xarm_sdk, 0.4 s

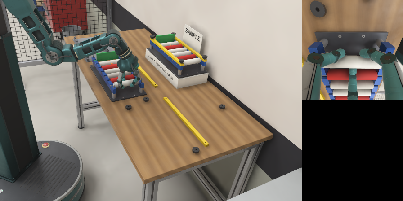R 473 213 58, -8 6 -100, -96 -27 6, 37, tips 0 -27 153, 23 13 152, -23 13 155. Base. Camera 918 -830 756, -23 79 -57, 94 33 7
arm.set_servo_cartesian([473.2, 212.8, 57.9, 176.7, 4.4, -74.4])
arm.set_gripper_position(210)
arm.move_thumb(0.0, -26.8, 153.0)
arm.move_index(22.7, 13.1, 152.5)
arm.move_middle(-23.2, 13.4, 155.3)
base.move(0.0, 0.0, 0.0)

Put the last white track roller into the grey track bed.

arm.set_servo_cartesian([473.0, 212.4, 57.6, 176.8, 4.2, -74.3])
arm.set_gripper_position(144)
arm.move_thumb(0.0, -25.6, 152.9)
arm.move_index(23.2, 13.3, 153.3)
arm.move_middle(-13.6, 7.6, 151.8)
